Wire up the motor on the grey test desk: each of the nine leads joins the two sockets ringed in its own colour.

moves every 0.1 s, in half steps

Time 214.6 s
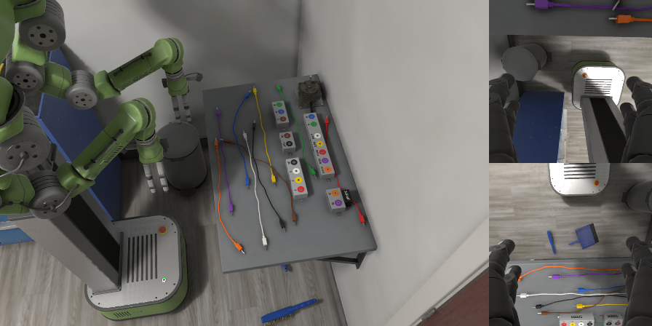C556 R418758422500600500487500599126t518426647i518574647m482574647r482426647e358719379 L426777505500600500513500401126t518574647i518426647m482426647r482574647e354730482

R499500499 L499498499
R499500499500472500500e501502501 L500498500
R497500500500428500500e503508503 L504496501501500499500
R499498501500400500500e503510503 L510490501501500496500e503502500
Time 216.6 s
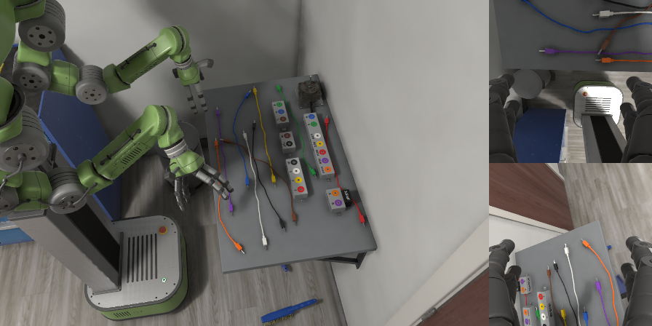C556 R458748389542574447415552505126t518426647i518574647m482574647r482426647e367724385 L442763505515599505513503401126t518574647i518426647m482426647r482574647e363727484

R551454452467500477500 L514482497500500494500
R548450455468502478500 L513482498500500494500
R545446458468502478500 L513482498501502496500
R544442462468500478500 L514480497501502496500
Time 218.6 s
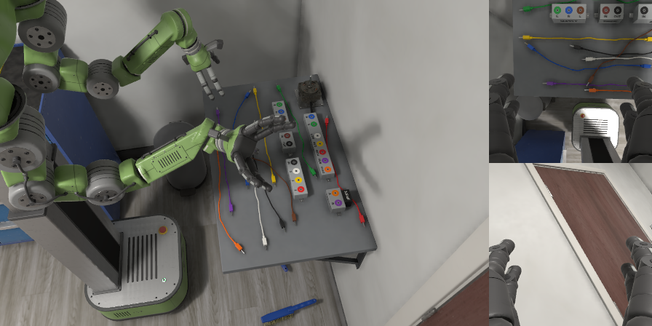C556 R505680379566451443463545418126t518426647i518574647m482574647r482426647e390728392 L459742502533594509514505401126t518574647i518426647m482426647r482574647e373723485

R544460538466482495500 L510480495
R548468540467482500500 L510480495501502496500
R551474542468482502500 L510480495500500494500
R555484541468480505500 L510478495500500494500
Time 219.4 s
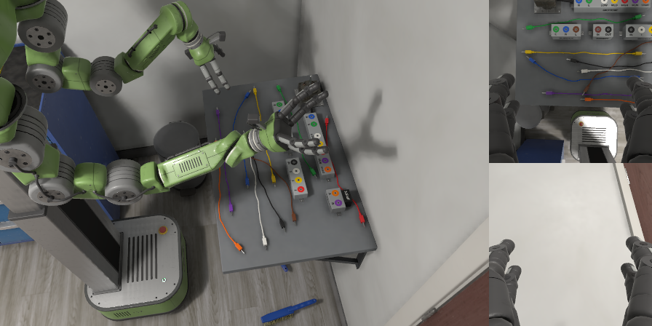C556 R531674396580441489493509401126t518426647i518574647m482574647r482426647e404726391 L465733500539591509513504401126t518574647i518426647m482426647r482574647e377720485

R550514506513466512500 L508478494500500494500
R542516499519470512500 L508478494500500494500
R538516495522472512500 L508478494500500494500
R535518495523474516500 L508480494500500494500
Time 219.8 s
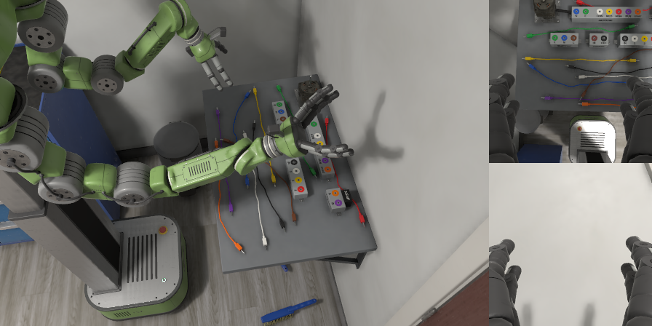C556 R541678396586449500513523404126t518426647i518574647m482574647r482426647e411726389 L467729499543590509514503401126t518574647i518426647m482426647r482574647e378718485

R532522492523476519500e518490490 L508478494501500496500
R532530492523480522500e508488494 L507478496501500496500e514500500
R532540492522484526500 L507478496500500494500
R528544496512490528500 L507480496500500494500
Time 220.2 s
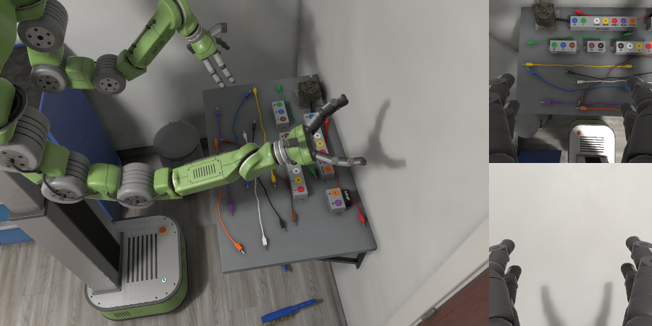C556 R549686395593465505520542411126t518426647i518574647m482574647r482426647e414725387 L470724498546588509514503401126t518574647i518426647m482426647r482574647e380718485

R520538499502496530500e500442497 L505480494500502494500
R513536501497500530500e493408499 L504482496501502496500
R507518501497500527500e494390500 L501482496501500496500
R501508501495500526500 L503484494498500496500
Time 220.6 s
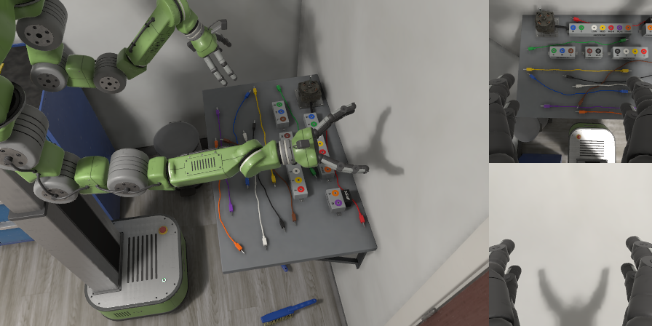C556 R552693395599485506512544411126t518426647i518574647m482574647r482426647e413709387 L471721497549587510513503401126t518574647i518426647m482426647r482574647e381716485

R499500501494500527500e497404500 L505482494498500496500
R494504500494500533500e494438500 L507482496501500496500
R486504500497500538500e493474499 L507480496500500494500
R476506505498498540500e492490500 L505478494500500494500
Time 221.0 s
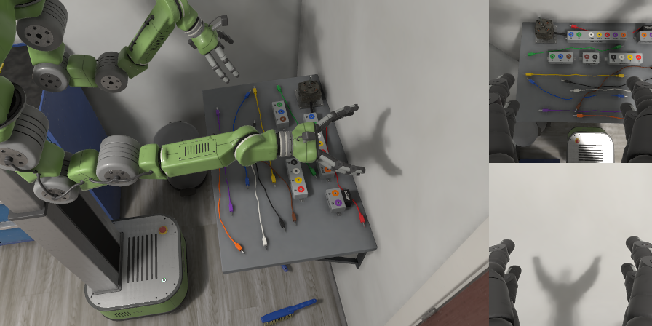C556 R551695395599510506502542409126t518426647i518574647m482574647r482426647e411695387 L473717495552585509513502401126t518574647i518426647m482426647r482574647e383715485

R466508510498496537500e492492500 L504476493500500494500
R458510515498494537500e492494500 L504474493500500494500
R450512519495492537500 L503476494500500494500
R441512522495490537500 L504478493500500494500
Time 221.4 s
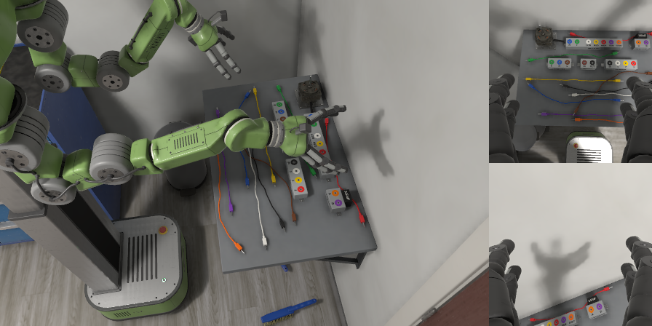C556 R541699399593536510495540408126t518426647i518574647m482574647r482426647e408694387 L475712494555583509514502401126t518574647i518426647m482426647r482574647e385714484

R433510522494490536500 L505478494500500494500
R424510522491488536500 L505478494500500494500
R417510521488486536500 L504476493500500494500
R409506521485484533500 L504476493500500494500
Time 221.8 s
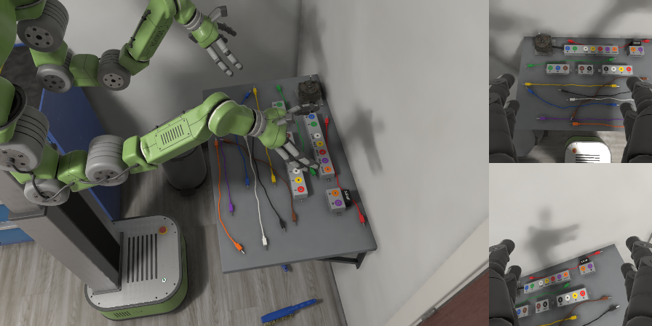C556 R524701404580559515494532405126t518426647i518574647m482574647r482426647e405696388 L477707492558581509513501401126t518574647i518426647m482426647r482574647e386712484

R403504519483482530500 L503476494500500494500
R398500512480480528500 L503476494500502494500
R398494503477480522500 L501478493500502494500
R402490496472480515500 L501478493500500494500
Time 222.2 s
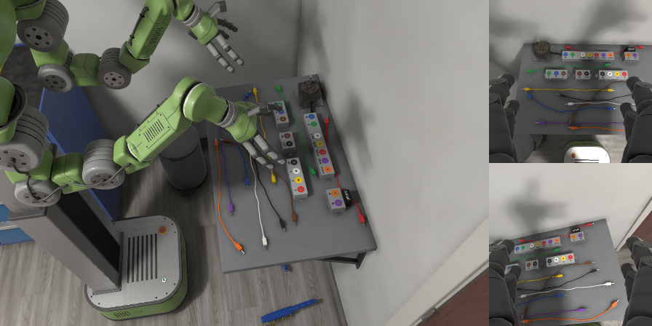C556 R503701405567573514503516401126t518426647i518574647m482574647r482426647e400701388 L478702491562578508513501401126t518574647i518426647m482426647r482574647e387711483

R412488491472480509500 L503478494500500494500
R432488491476484505500 L503482494
R457490493483490503500 L501486496500500497500
R481496496
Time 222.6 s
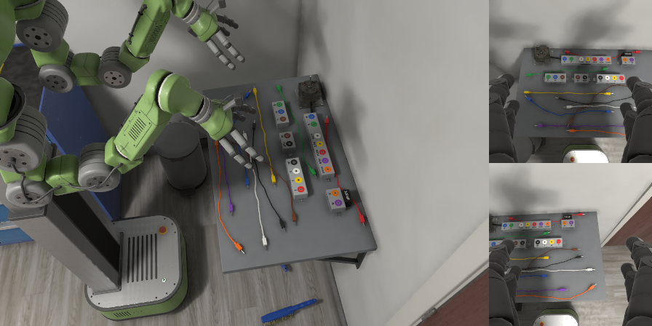C556 R490698403564576509513501401126t518426647i518574647m482574647r482426647e396705389 L479699490564577509513500401126t518574647i518426647m482426647r482574647e389709483

R496500499497498500500 L499498499
hold
R497498500
hold
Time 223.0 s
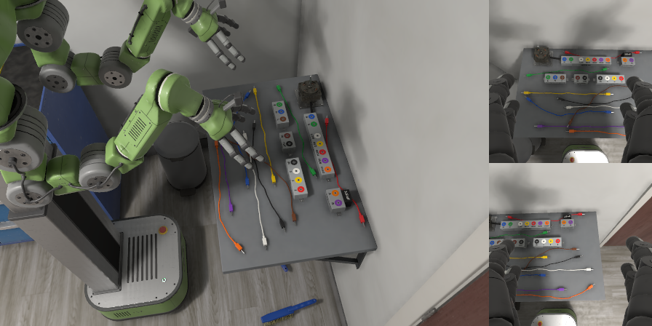C556 R490699403564576508513500401126t518426647i518574647m482574647r482426647e396705389 L479699490564577508513500401126t518574647i518426647m482426647r482574647e388709483

hold
R494498500 L494498500
R494498500 L494498500
R494498500 L494498500
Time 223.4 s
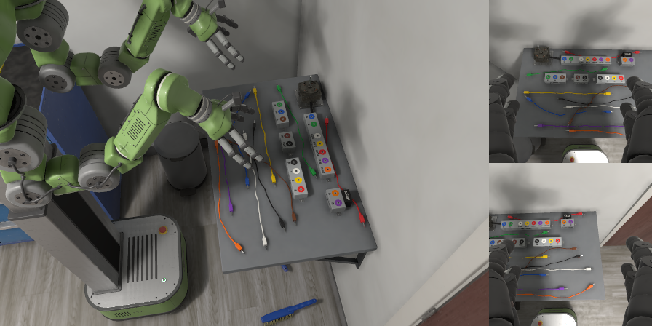C556 R490698403564576508513500401126t518426647i518574647m482574647r482426647e396705389 L478699490564577508513500401126t518574647i518426647m482426647r482574647e388709483

hold
hold
B501501500
B507507500
B518517501
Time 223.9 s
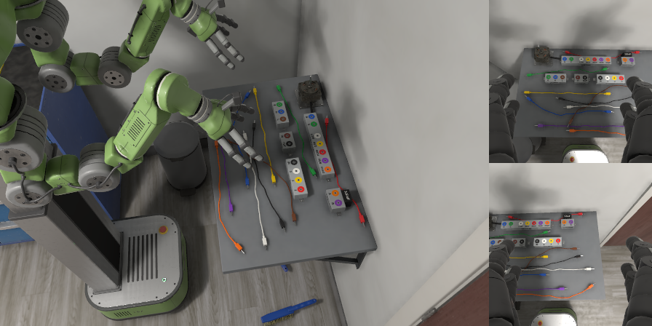C556 R490698404564576509513500401126t518426647i518574647m482574647r482426647e397705390 L478698490564576509513501401126t518574647i518426647m482426647r482574647e389709484

B529526501
B534531501
B532530501
B524523501
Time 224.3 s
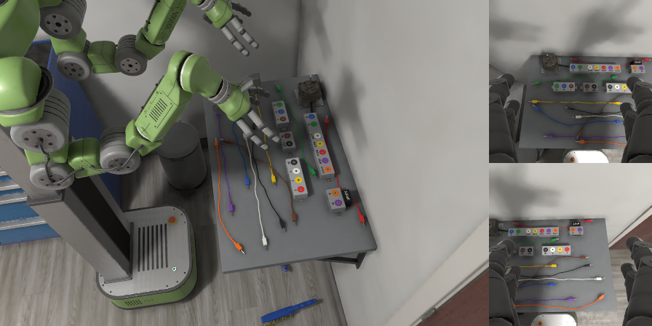C556 R502699420564577509514500401126t518426647i518574647m482574647r482426647e408705404 L491699506563577509513500401126t518574647i518426647m482426647r482574647e400709498

B512511501
hold
hold
hold
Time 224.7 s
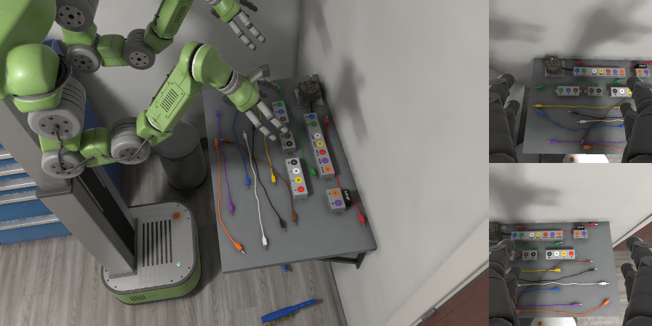C556 R504698422564576509513500401126t518426647i518574647m482574647r482426647e410705407 L492698509564577509513500401126t518574647i518426647m482426647r482574647e402709501

hold
hold
hold
hold
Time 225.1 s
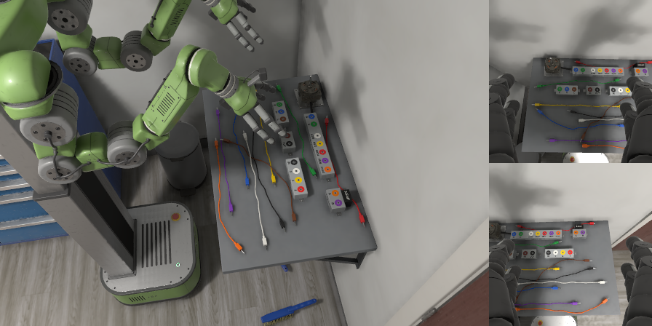C556 R505699422564577509514500401126t518426647i518574647m482574647r482426647e411705407 L493699509564577509513500401126t518574647i518426647m482426647r482574647e403709501

hold
hold
R490496490 L490494490
R496506496 L497502494
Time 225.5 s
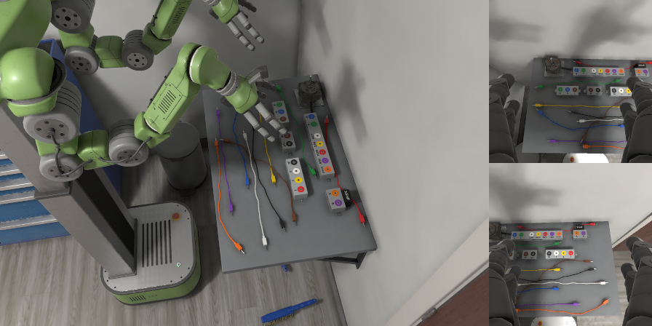C556 R504698422564576509514500401126t518426647i518574647m482574647r482426647e411705407 L492699509564577509513500401126t518574647i518426647m482426647r482574647e403709501

R501518501e504516501 L501516501e504516501
R504530504e504530501 L503532506e503530500
R503542503e500540500 L502542504e500540500
R499550501e496546499 L499550501e497546500
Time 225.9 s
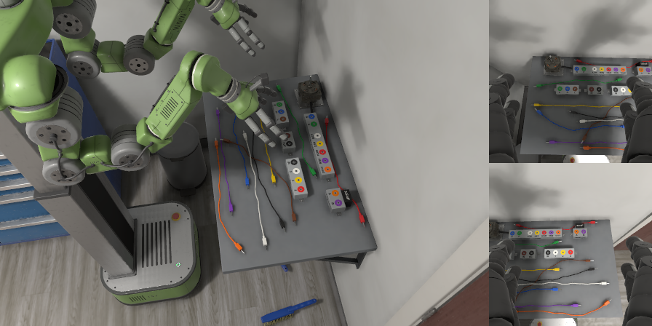C556 R505705422564577509514500401126t518426647i518574647m482574647r482426647e411711407 L493705509563577509513500401126t518574647i518426647m482426647r482574647e403715501

R493546499e497548500 L494546497e497548500
R491542497e501546501 L494542497e500546500
R494542497e503546500 L494542497e503546500
R499544499e503544500 L497544500e503544500
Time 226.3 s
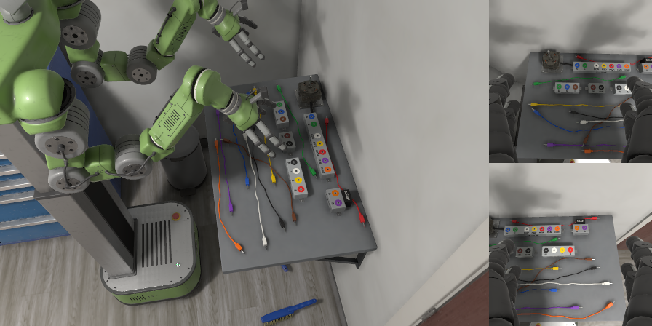C556 R504715422564576509514500401126t518426647i518574647m482574647r482426647e410722407 L493716509564577509513500401126t518574647i518426647m482426647r482574647e402726501

R500540500e503540500 L499540501e503540500
R499538501e503540500 L499540501e503540500
R499540501e501542501 L499540501e503542500
R497540500e501542501 L497540500e503542500
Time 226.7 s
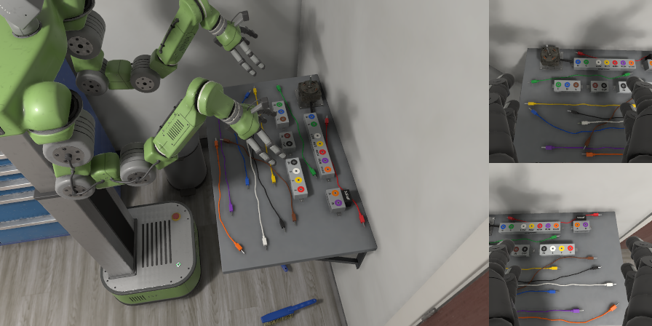C556 R505725422564576509514500401126t518426647i518574647m482574647r482426647e410731407 L493725509564577509513500401126t518574647i518426647m482426647r482574647e402735501

R496540499e501542501 L496540499e500540500
R496538499e503538500 L497538497e501538499
R497534500e503536500 L499534499e503536500
R497526500e504530501 L499526501e506530500
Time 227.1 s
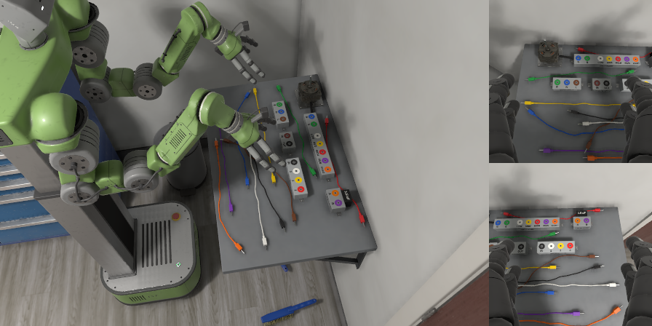C556 R504733422564576509514500401126t518426647i518574647m482574647r482426647e410740407 L493733509564577509513500401126t518574647i518426647m482426647r482574647e402743501

R497516500e507520501 L499516501e507520501
L497504500
hold
R497498500
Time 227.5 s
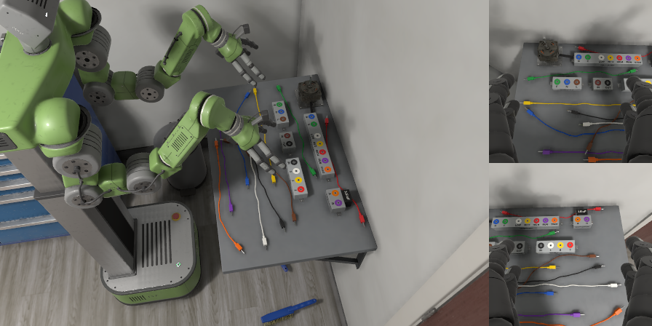C556 R505735422564576509514500401126t518426647i518574647m482574647r482426647e411742407 L493735509564577509513500401126t518574647i518426647m482426647r482574647e403746501

hold
hold
B503499500
B512496500
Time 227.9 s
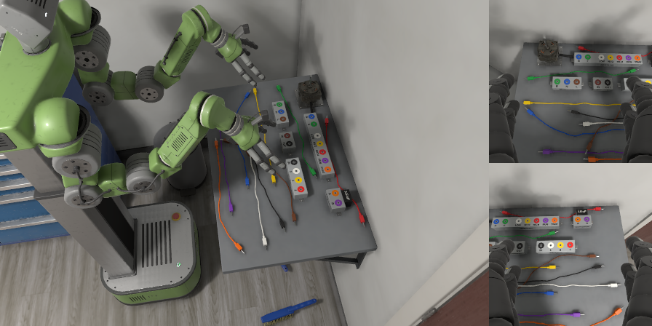C556 R505735422564576509514500401126t518426647i518574647m482574647r482426647e411742407 L493735509564577509513500401126t518574647i518426647m482426647r482574647e403746501

B525490501
B536485501
R514508494 B543483500
B546482500
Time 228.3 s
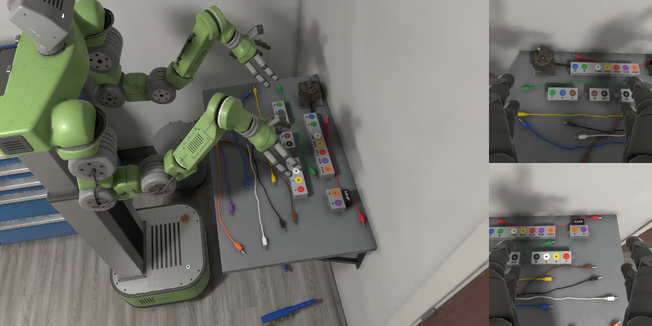C556 R519735419564576509514500401126t518426647i518574647m482574647r482426647e426742404 L507735506564576509513500401126t518574647i518426647m482426647r482574647e418746498

B545482501
B539484501
B530488500
B518492500
